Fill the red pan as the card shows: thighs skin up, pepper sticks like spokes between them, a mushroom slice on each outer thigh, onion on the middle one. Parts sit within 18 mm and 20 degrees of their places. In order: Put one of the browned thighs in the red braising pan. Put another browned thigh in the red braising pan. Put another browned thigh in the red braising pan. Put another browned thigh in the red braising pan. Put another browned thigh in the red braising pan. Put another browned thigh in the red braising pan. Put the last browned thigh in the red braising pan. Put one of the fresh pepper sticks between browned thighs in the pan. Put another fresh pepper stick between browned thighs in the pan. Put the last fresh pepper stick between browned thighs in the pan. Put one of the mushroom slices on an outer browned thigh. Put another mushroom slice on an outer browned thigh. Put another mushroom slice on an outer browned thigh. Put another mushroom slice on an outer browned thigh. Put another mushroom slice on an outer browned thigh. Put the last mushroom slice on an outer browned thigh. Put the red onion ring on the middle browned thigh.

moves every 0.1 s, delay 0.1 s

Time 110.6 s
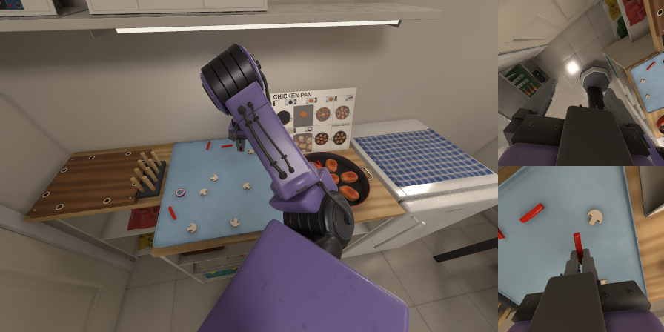C549 R497639393499600501599501483011e496532326 L365559232500600500559500581094e409532166 E446549

R563500457499518499500
R563501457499518499500
R563501457499519500500
R563501457499519500500e521484492
R563501457500519500500e521485494
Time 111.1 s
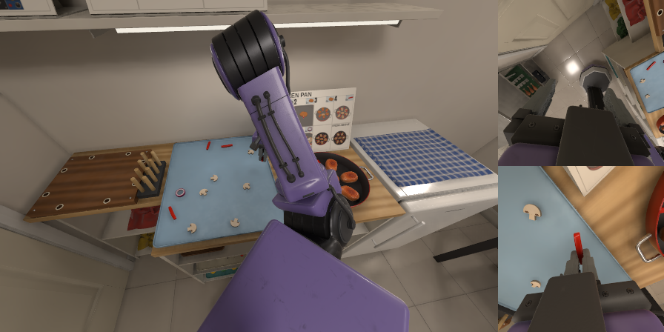C549 R523639376499600500591501459011e505523321 L365559232500600500559500581094e409532166 E446549

R562500458500518499500e522487495
R562500458500518499500e525488498
R563500458499518499500e527490500
R563501457499518499500e529492502
R562502458499518499500e531494504
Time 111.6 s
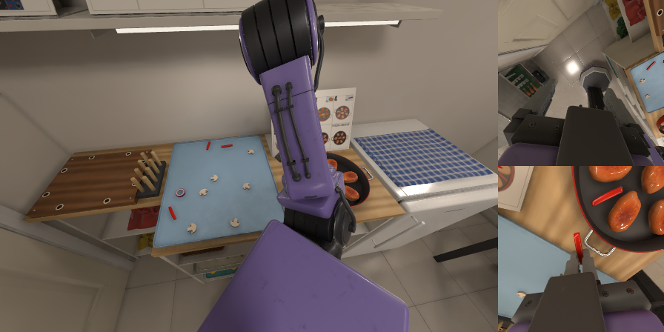C549 R548639359499600501578501437011e515518320 L365559232500600500559500581094e409532166 E446549

R557506461499517499500e533497507
R549512466499515499500e532502513
R537516475499511499500e526507517
R523518485e517509518
R512514493500503499500e509508514
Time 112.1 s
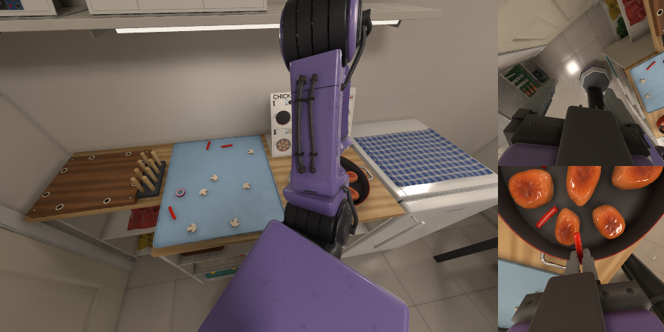C549 R568643346499600500563501422011e528518324 L365559232500600500559500581094e409532166 E446549

R505509497
hold
R500501499
hold
hold
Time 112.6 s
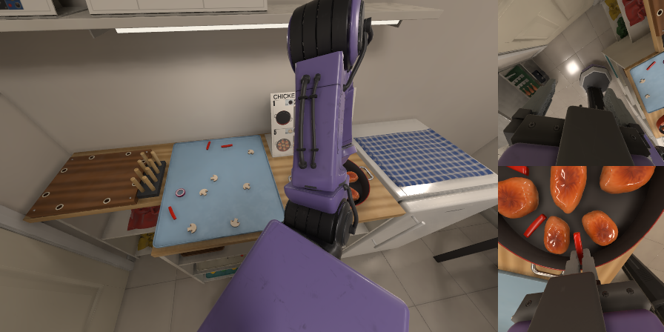C549 R570646344500600500562500421011e529520326 L365559232500600500559500581094e409532166 E446549

R500504500
R500508500
R500515500
R500520501
R500522500
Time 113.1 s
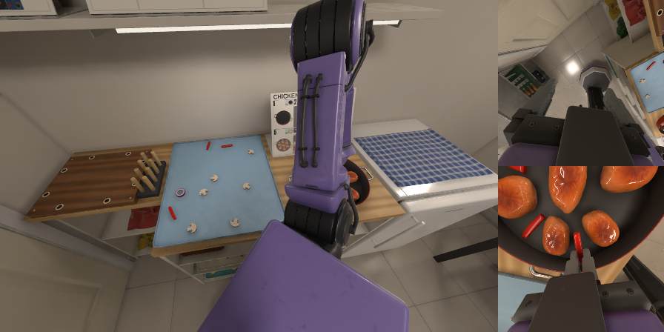C549 R570649344500600500562500421011e533521328 L365559232500600500559500581094e409532166 E446549

R500520500e514511513
R500515500e507509511
R500510500e502507509
Re501504505
R500503500500500500510
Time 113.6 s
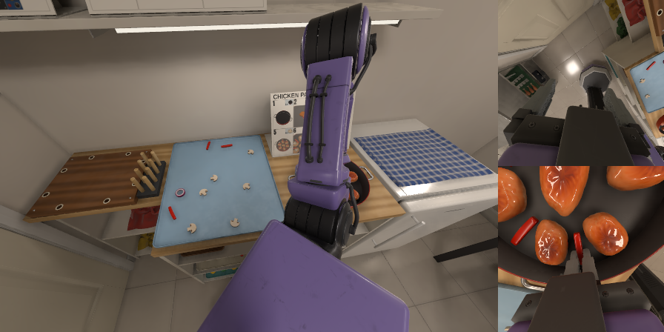C549 R570655344500600500562500421011e536525333 L365559232500600500559500581094e409532166 E446549

hold
hold
hold
R500499500
R500493499
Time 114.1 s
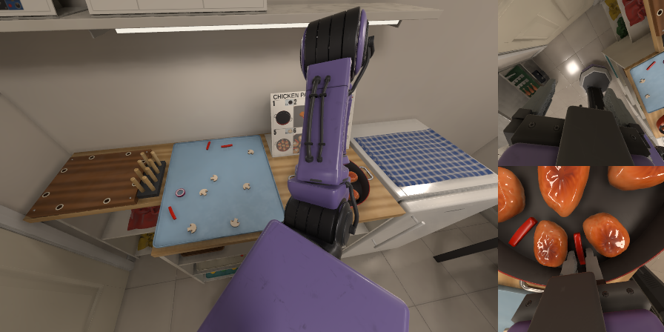C549 R570656344500600500562500421021e536525333 L365559232500600500559500581094e409532166 E446549

R500485500
R496470503500499500500
R491458508500497500513
R477458518500494500500
R463466529500490500500e447494476
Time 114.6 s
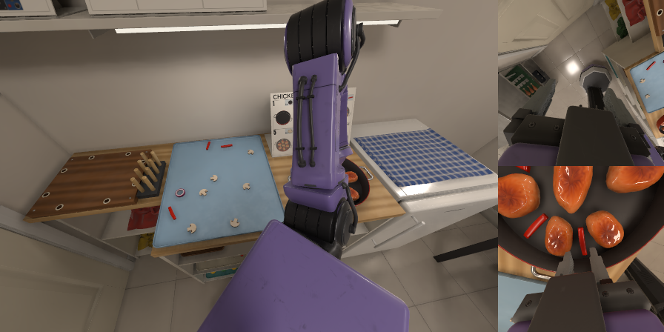C549 R567644347500600501564500423034e524520326 L365559232500600500559500581094e409532166 E446549

R450480536500487500500
R441490537499484500500
R434497528499481500500
R429499516500479501500
R427500502500477501500e469499471
